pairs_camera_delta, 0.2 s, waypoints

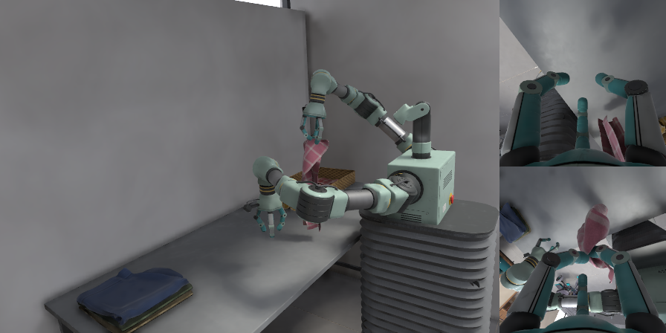R 247 -113 1493, -17 98 15, 97 19 -14, 34, tips 0 2 137, 11 10 147, -50 29 147. L 80 231 1324, 10 94 32, -86 -8 50, 46, tips 0 31 147, 27 -16 147, -27 -16 147. Base. Camera 1492, -8 -97 -24

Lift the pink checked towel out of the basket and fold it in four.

R: position x=-11 y=+7 z=-15 rotation rx=-0.1 ry=-8.0 rz=-1.1 grip=-15 thumb thumb_x=+0 thumb_y=+3 thumb_z=-1 index index_x=-12 index_y=-11 index_z=-8 middle middle_x=+0 middle_y=+0 middle_z=+0 | L: position x=+0 y=+0 z=+0 grip=-1 thumb thumb_x=+0 thumb_y=+0 thumb_z=+0 index index_x=+0 index_y=+0 index_z=+0 middle middle_x=+0 middle_y=+0 middle_z=+0 | base forward=+0 left=+0 turn_left=+0.0
